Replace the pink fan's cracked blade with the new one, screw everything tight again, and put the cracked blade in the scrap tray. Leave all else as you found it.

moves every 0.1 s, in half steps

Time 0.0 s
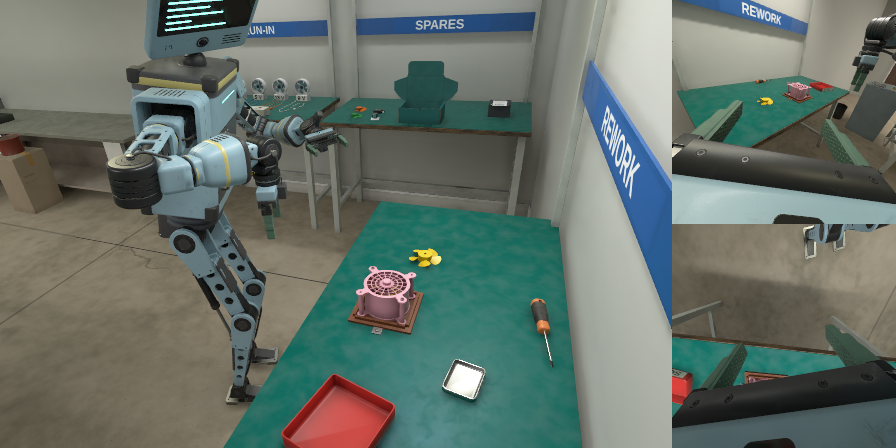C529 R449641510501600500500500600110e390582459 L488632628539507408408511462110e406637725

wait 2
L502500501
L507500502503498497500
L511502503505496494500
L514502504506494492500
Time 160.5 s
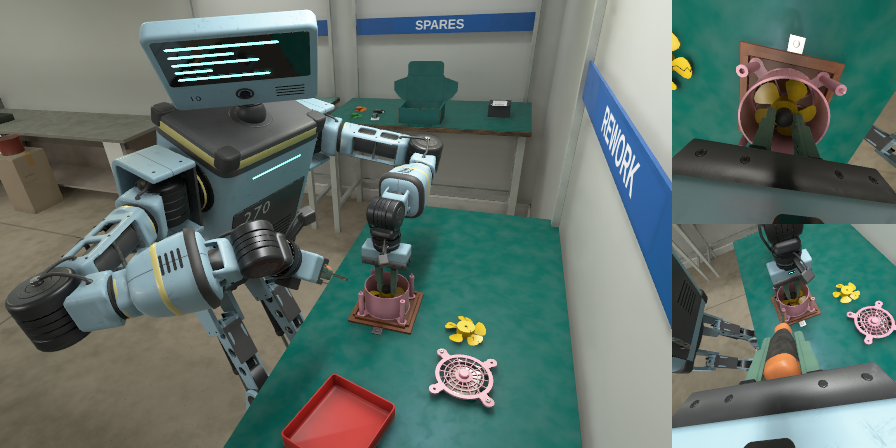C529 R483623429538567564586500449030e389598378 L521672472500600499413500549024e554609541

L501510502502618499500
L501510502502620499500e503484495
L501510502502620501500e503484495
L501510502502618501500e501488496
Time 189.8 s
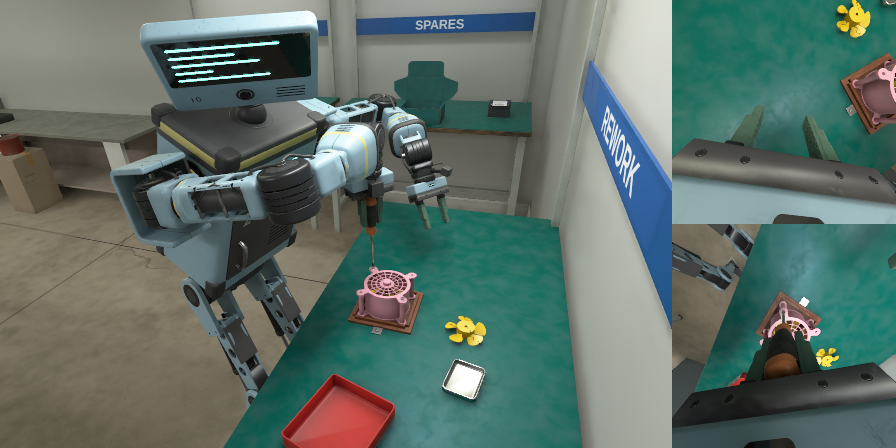C529 R512632490502600498595499531030e474577424 L564658526522587457411500454055e532598623

R497512497498620501500
R497512497498620501500e499480509
R496512499498620501500
R496512499498620501500
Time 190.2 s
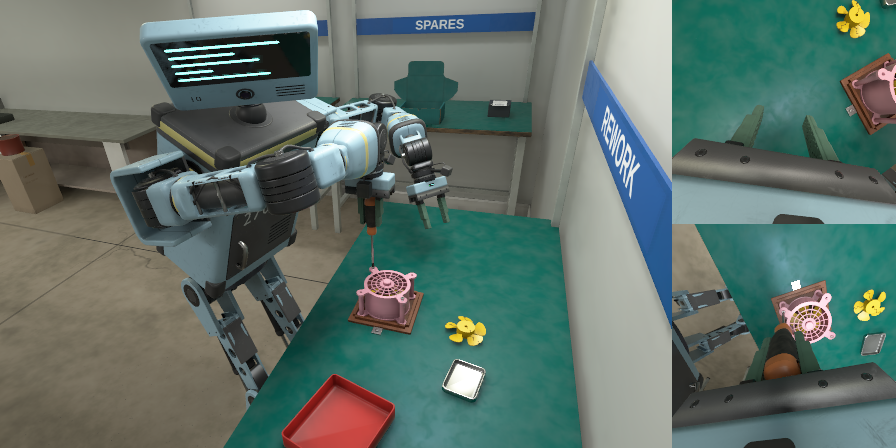C529 R512632490500600498585499448030e474573425 L564657526522587457411500454055e532598623

R496512499498620501500
R498512499500620500500
R498512501501622502500
R500512500501622502500e496478507
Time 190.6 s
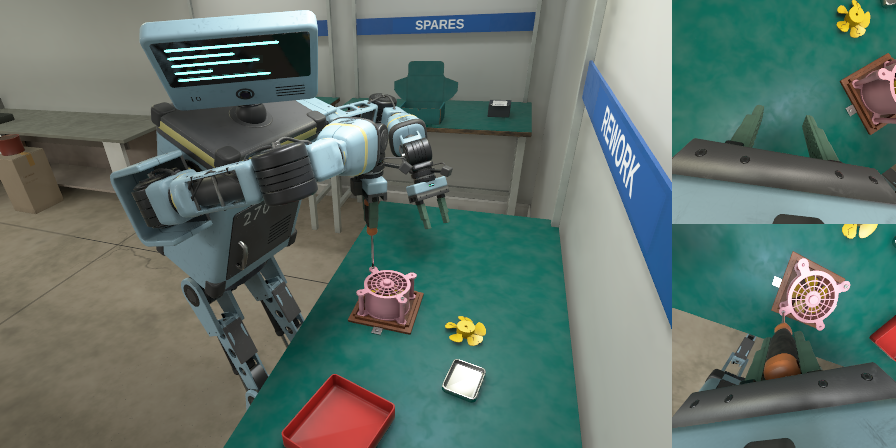C529 R512632490498600500515500401030e473569425 L564657526522587457411500454055e532598623

R500512500500620500500
R500512500500620500500
R500512500500620500500
R502510499500620500500
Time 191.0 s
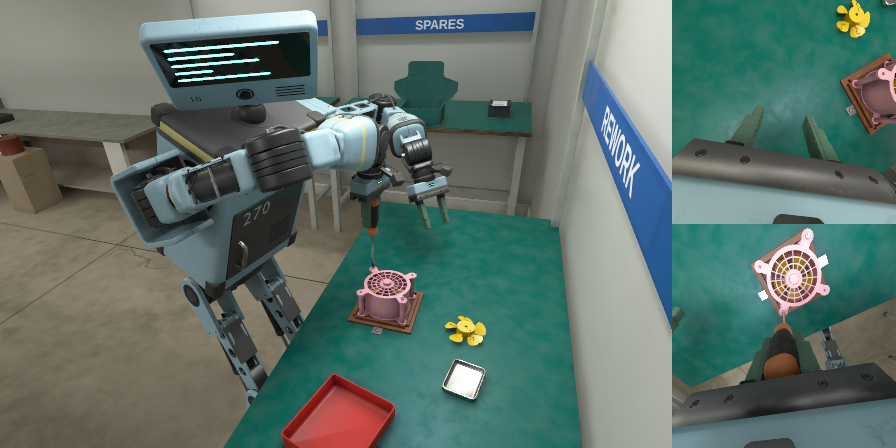C529 R512632490498600502434500425030e471563427 L564657526522587457411500454055e532598623

R502510499500612500500
R502510499500572500500
R500510500500528500500
hold
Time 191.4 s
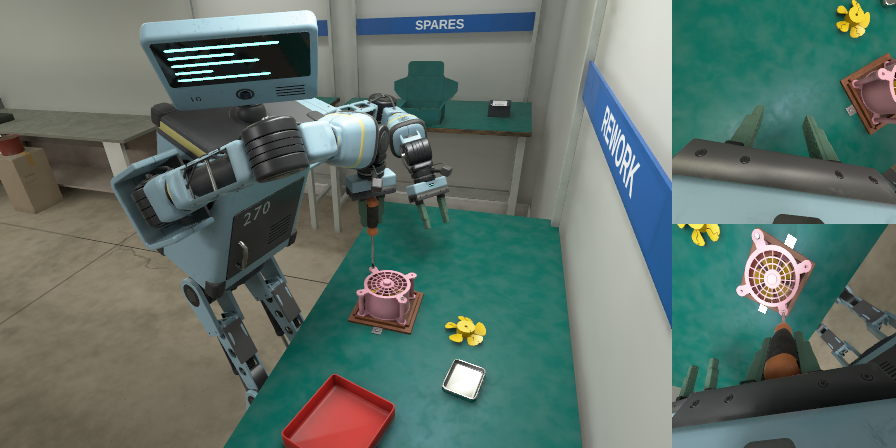C529 R512632491499600503405500469030e470560428 L564657526522587457411500454055e532598623

hold
R500500500
R500492500500494500500
R500490500500454500500
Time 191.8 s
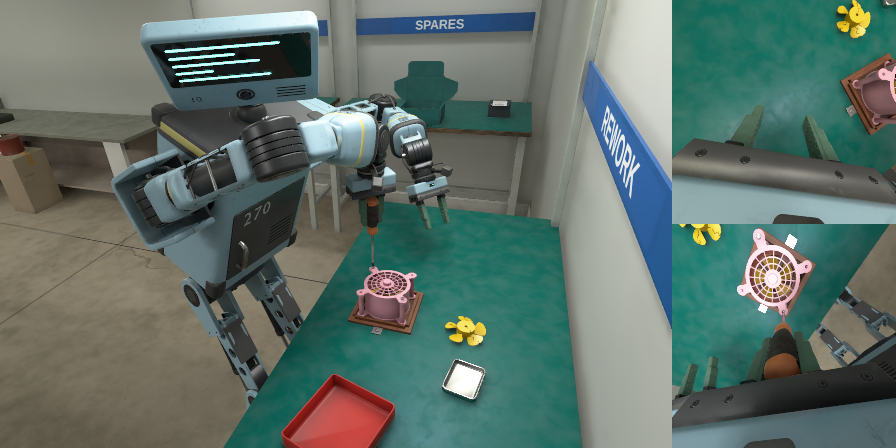C529 R512631491499600503407500463030e470559428 L564657526522587457411500454055e532598623

R498494501501410502500
R498500499499388502500e511528495
R498500499499382502500
R498500501499382502500
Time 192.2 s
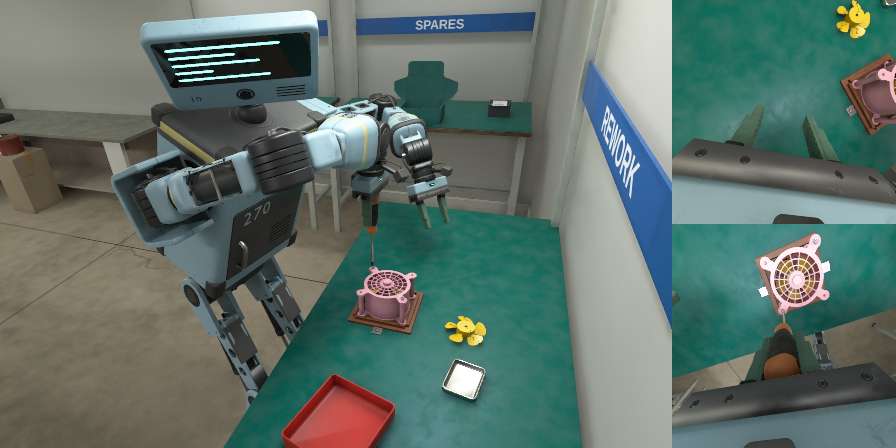C529 R512631490496600501464499407030e472565426 L564657526522587457411500454055e532598623

R498502499501384502500
R498500499501382502500
R499500498501382502500
R499500498501382502500e503514497
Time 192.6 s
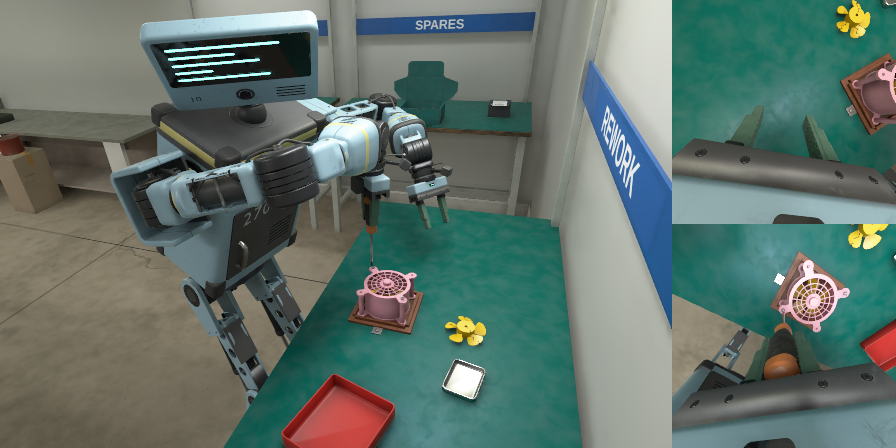C529 R512631490497600498548500412030e474571425 L564657526522587457411500454055e532598623

R499502498501382502500
R501500498500382500500
R501500498499382502500
R502500499499384502500
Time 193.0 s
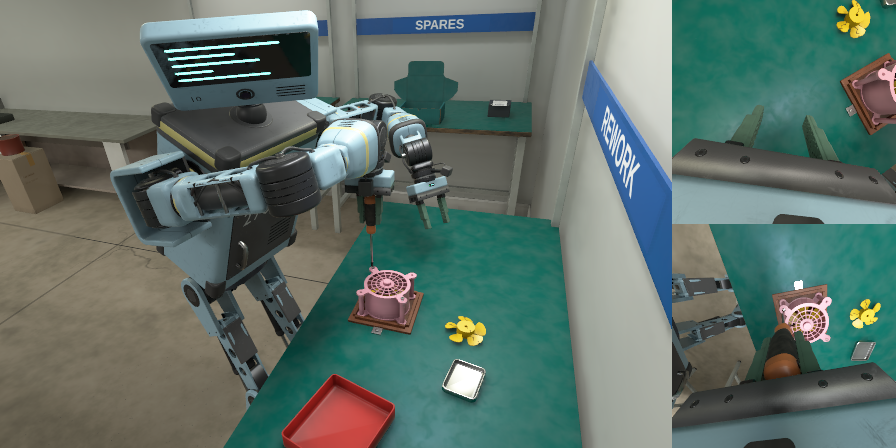C529 R512631489499600497598500480030e474574425 L564657526522587457411500454055e532598623

R502502499501382502500
R502500499501382502500
R502500499501382502500
R502500501499382502500
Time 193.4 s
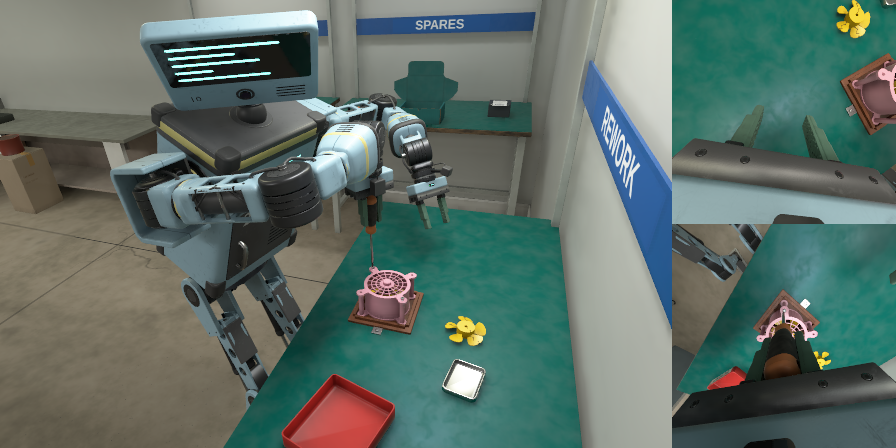C529 R512631489502600498579500562030e475579423 L564657526522587457411500454055e532598623

R502500501499384502500
R501500504501382502500e501512498
R501500502501382502500
R501500502501382502500
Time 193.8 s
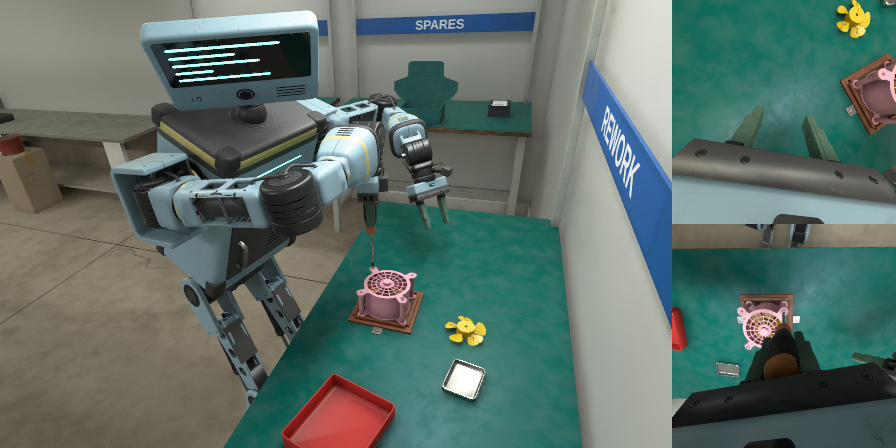C529 R513631490503600500504500600030e475582422 L564657526522587457411500454055e532598623

R501502502501390502500
R501510502500430500500
R500516500500482500500
R499512498499544498500
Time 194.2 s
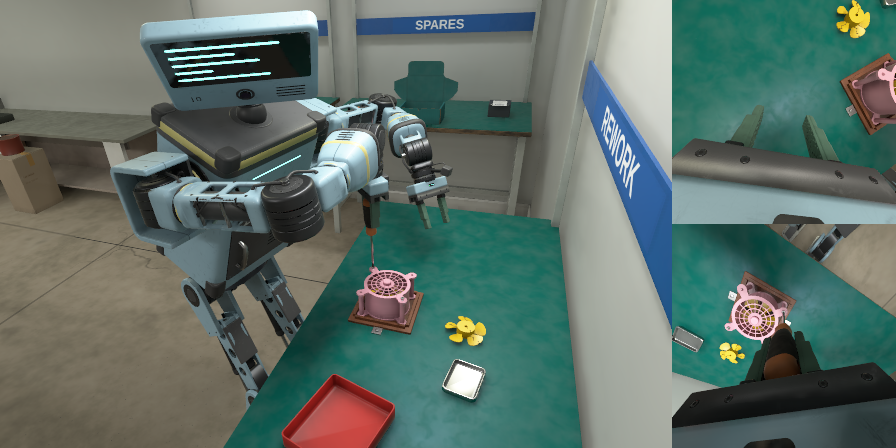C529 R513632490503600502468499595030e475585422 L564657526522587457411500454055e532598623

R499512498499592498500
R501512496500614500500e499484502
R501512496500620500500e499484504
R499512496499622498500
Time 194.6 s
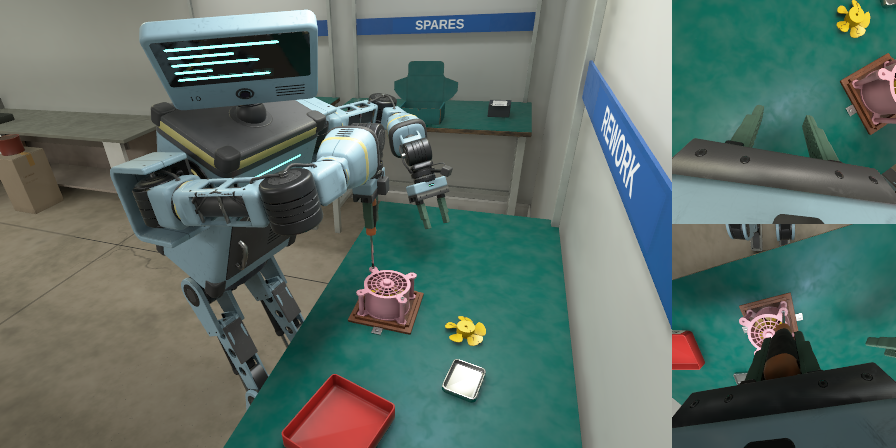C529 R513632490503600500547499588030e475582422 L564657526522587457411500454055e532597623

R497510497498622499500
R497510497498620499500
R497510497498620501500
R497510497498620501500
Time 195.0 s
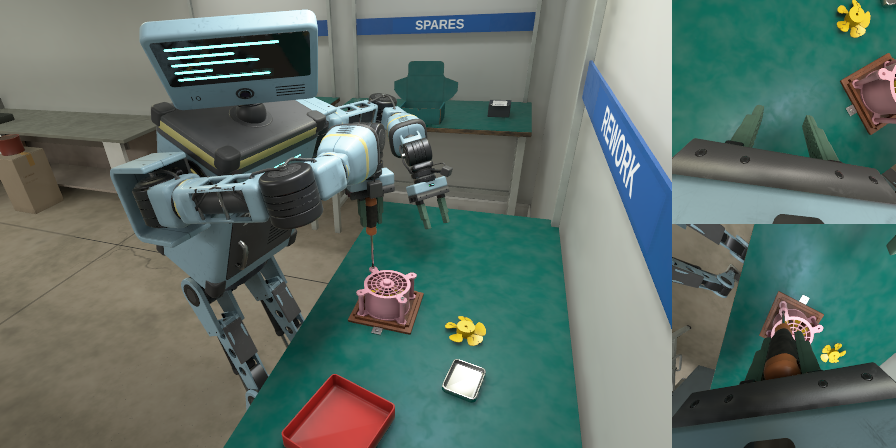C529 R512632490501600498598499520030e475579423 L564658526522587457411500454055e532597623

R497510497498620501500e500484506
R495510497498620501500e500484506
R496510499498620501500e500486506
R496510499498620501500e497482505
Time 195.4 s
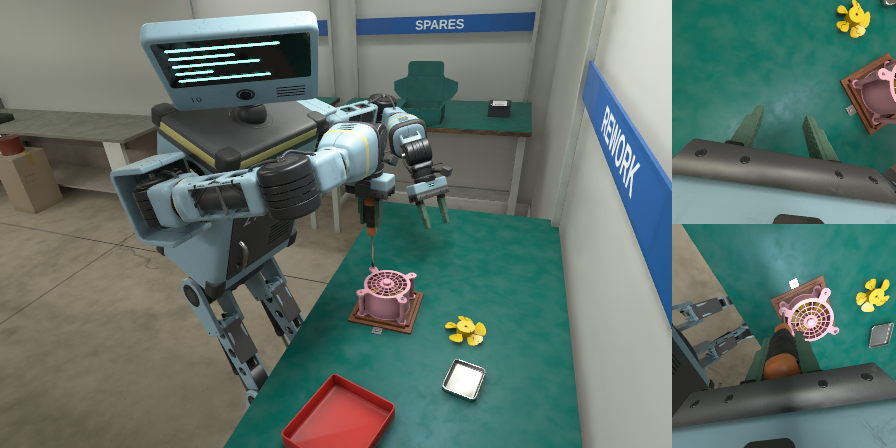C529 R512632490499600498579499439030e474576424 L564657526522587457411500454055e532598623

R496510499498620501500
R498510501499620502500
R498510501499620502500
R498510501500620500500
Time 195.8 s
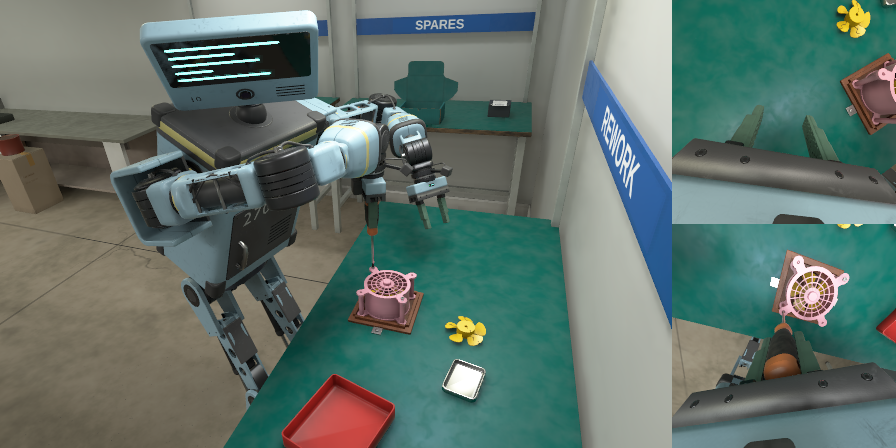C529 R512632490498600500504500400030e474572425 L564657526522587457411500454055e532598623

R498510501500620500500
R500510500500620500500e493474504
R500510500500620500500
R502510499500622500500
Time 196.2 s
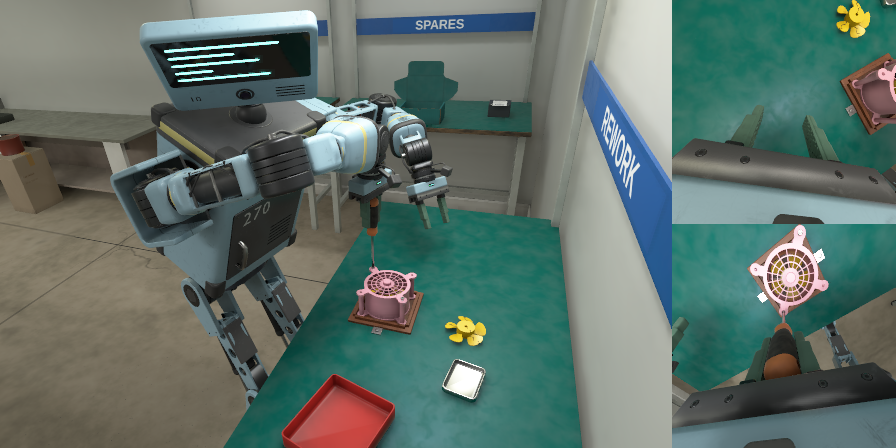C529 R512632491498600502426500432030e472566425 L564657526522587457411500454055e532598623

R502510499500614500500
R502510499500572500500
R500510500500528500500
hold
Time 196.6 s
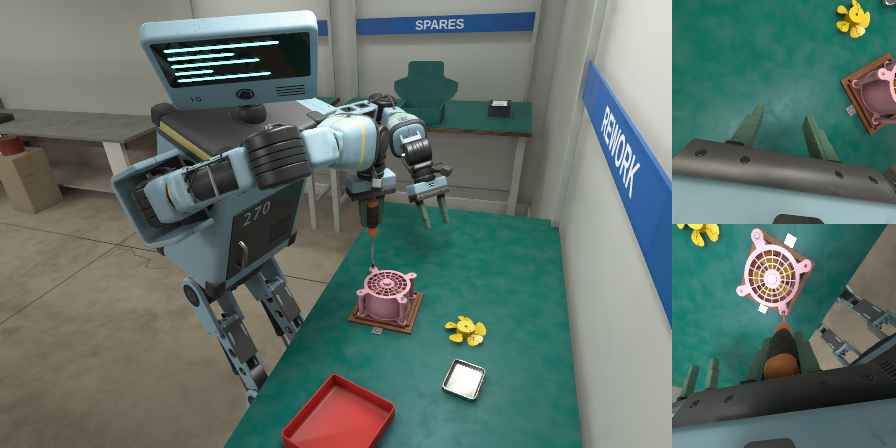C529 R512632491499600503405500469030e471563426 L564657526522587457411500454055e532598623

hold
R500500500
R500492500500494500500
R500488500500452500500
R498492501499408502500
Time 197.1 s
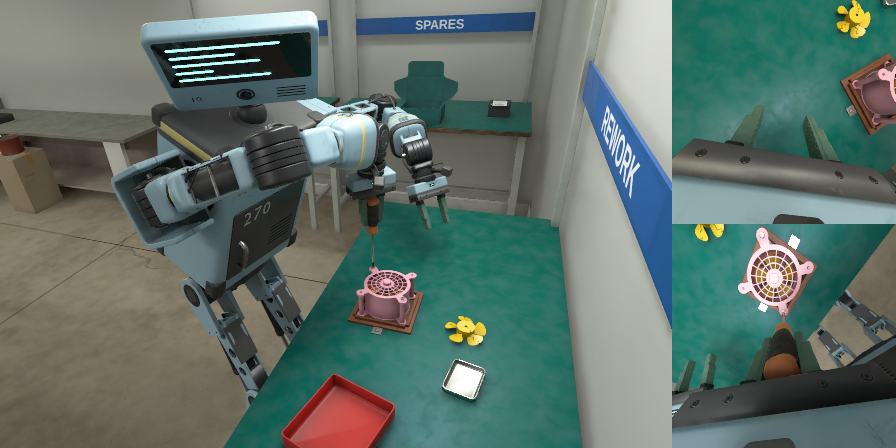C529 R512631491499600503410500456030e471563426 L564657526522587457411500454055e532598623

R496500499499388502500
R498502499499384502500
R498500499501382502500
R498500499501382502500
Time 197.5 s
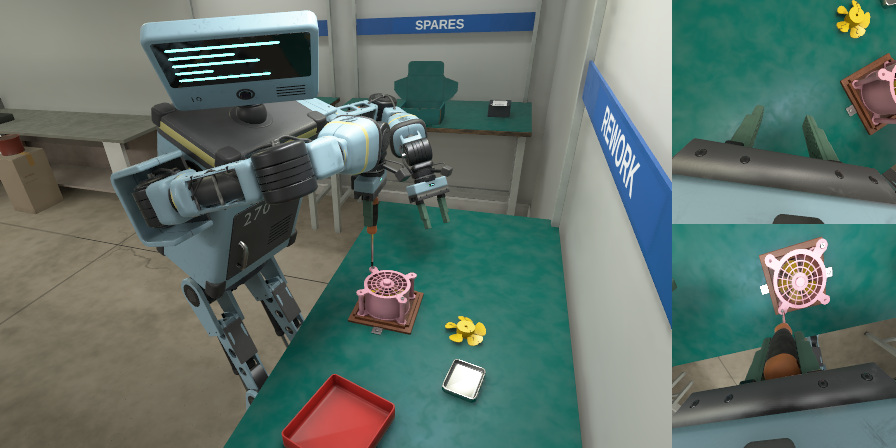C529 R512631490496600501474500403030e473569425 L564657526522587457411500454055e532598623

R498500499499382502500
R499500498499382502500e504514501
R501502498501384502500
R499500498501384502500
